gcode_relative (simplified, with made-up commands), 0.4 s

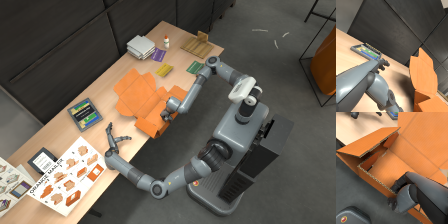R 447 39 924, -39 1 -92, 92 -2 -39, 0, tips 17 41 121, 24 57 124, 6 58 122, -14 57 121. L 655 275 960, 1 -96 -27, -100 1 -5, 96, tips 17 33 109, 31 -126 110, 6 -127 111, -20 -126 108. Base. Camera 10 598 2237, 32 -40 -86, -82 -57 -4

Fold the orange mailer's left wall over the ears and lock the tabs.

T1 G91 G1 X16.9 Y-13.0 Z0.5 A0.1 B0.2 C0.6 S0.0
T1 M100 (thumb) 0.6 3.1 -0.5
T1 M100 (middle) 0.0 -1.2 -0.2
